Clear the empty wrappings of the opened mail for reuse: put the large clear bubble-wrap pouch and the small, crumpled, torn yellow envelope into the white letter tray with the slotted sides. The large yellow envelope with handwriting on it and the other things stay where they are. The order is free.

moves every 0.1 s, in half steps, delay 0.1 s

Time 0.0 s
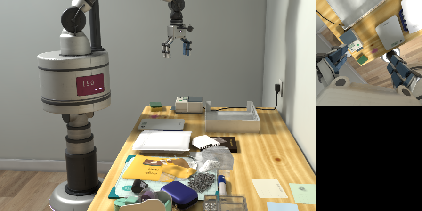C515 R522577770500600500422500438120e459462757

hold
R500504500
R500512500e500512500
R500526500e500526500
R500538500e500538500
R500548500e502544501
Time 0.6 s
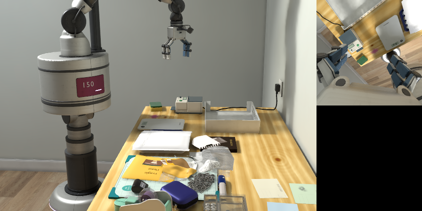C515 R522580770500600500422500438120e459464757

R500554500e504548500
R500550500e502546501
R500544500e500544500
R500542500e498544499
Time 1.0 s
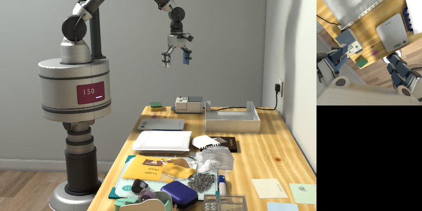C515 R522590770500600500422500438120e460474757

R500544500e498546499
R500548500e500548500
R500548500e500546500
R500546500e500546500
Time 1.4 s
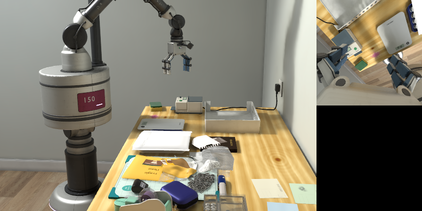C515 R522599770500600500422500438120e459483757

R500544500e500546500
R500546500e500546500
R500546500e500544500
R500542500e500542500
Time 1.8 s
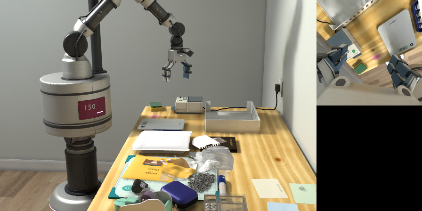C515 R522608770500600500422500438120e459492757

R500542500e500542500
R500540500e498542499
R500534500e494540499
R500520500e494528499
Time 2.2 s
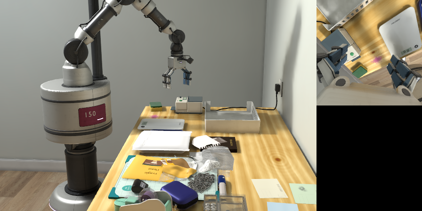C515 R522617770500600500422500438120e459501757

hold
hold
hold
R500504500
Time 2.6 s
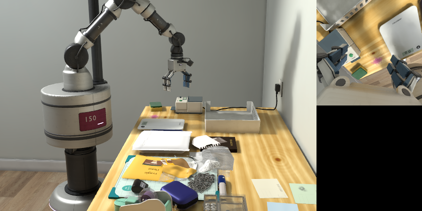C515 R522619770500600500422500438120e458504757

hold
hold
R499502484
R498502461498498499494
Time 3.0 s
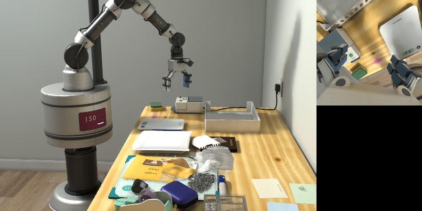C515 R522619770500600500422500438120e459504757

R499504434497496496500
R498504418497496496489
R499506404496496495500
R499504391494494494493
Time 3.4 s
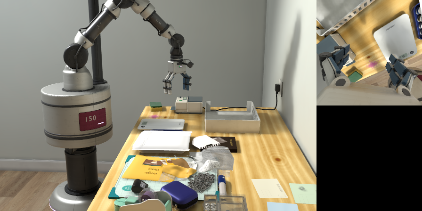C515 R521620759502600499423500436110e458503752

R497506385494494494500
R497506381492492494492
R497508381492492494500
R499506382492492494493
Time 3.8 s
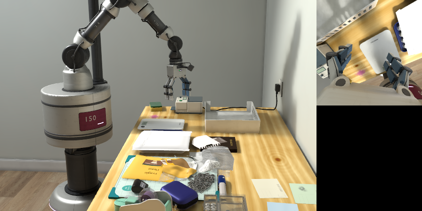C515 R521621736505600495426501433100e457502742

R498506379492492494500
R498506379490492493493
R498506379490492493500
R499506382491492491492
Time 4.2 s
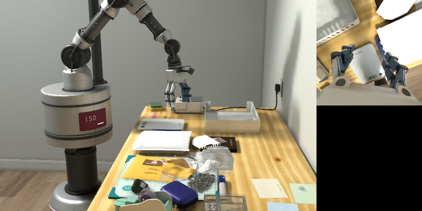C515 R521623712511599491430501429090e456502731

R500506380491492491500
R500506380491492491492
R499506382490490493500
R499506382490490493493
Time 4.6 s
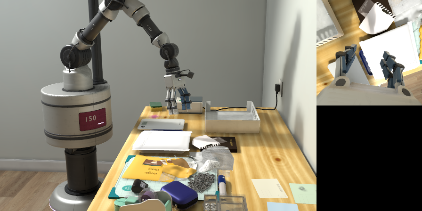C515 R521624688517598487434502425079e455505720

R500506380490492493500
R498506379491492491493
R499506382491492491500
R498504379491492491493
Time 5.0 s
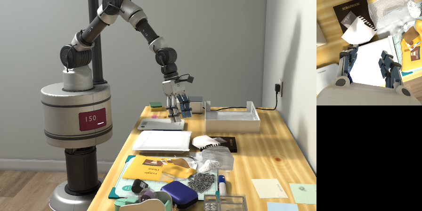C515 R521625664523596483440501420069e454509708

R499506382490492493500
R498506379490492493493
R500506380490492493500
R499506382493492492493
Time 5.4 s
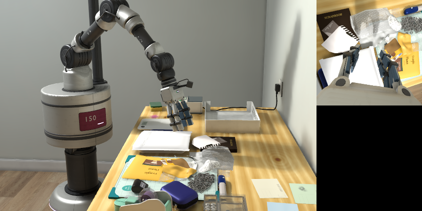C515 R521626640530593480445499417059e453517697

R498506384493492492500
R498506384492494494496
R499506391494494494500
R501506403494494494500
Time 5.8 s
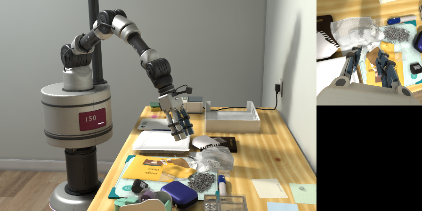C515 R521627616535591477449498414050e451529685

R499504416494496494500
R500502428496498495500
R500502441497498496500
R499504450496498498500
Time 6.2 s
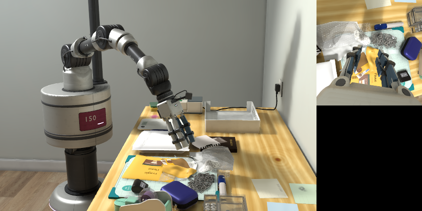C515 R521628598539589476452497412050e450543676

R501502469
R502500488498500499500
R501500498
hold
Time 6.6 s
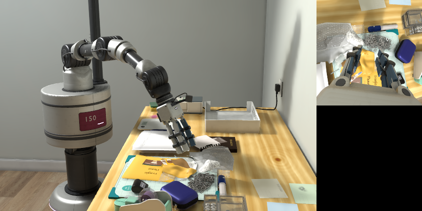C515 R521629591539589476453497412050e449553673

hold
R499518497
R500536496499500497500
R498554495
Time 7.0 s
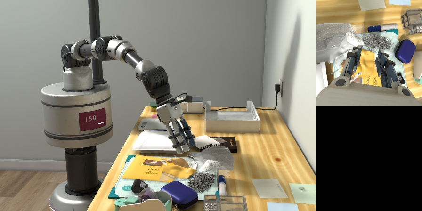C515 R521629591540588475453497412050e449553673

R500556496
R499554497498500499500
R500550500
R500542500
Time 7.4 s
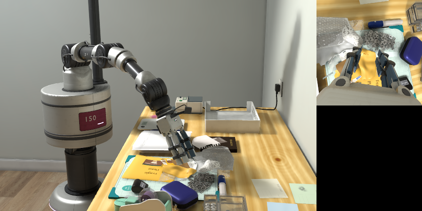C515 R521640590541588475453497412050e450561671

R500534500
R500526500
R500518500
R500510500
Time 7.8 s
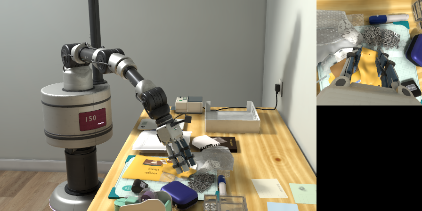C515 R520648590541588475453496412050e450566671

hold
hold
R500506500500500500490
R500508500500500500490
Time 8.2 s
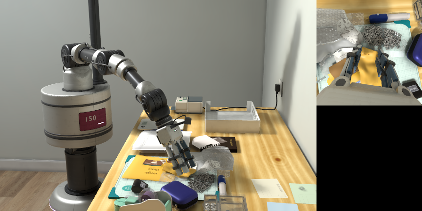C515 R520649590541588475453497412050e450567671

R500508500500500500490
R500508500500500500490
R498508499500500500490
R498508499500500500490
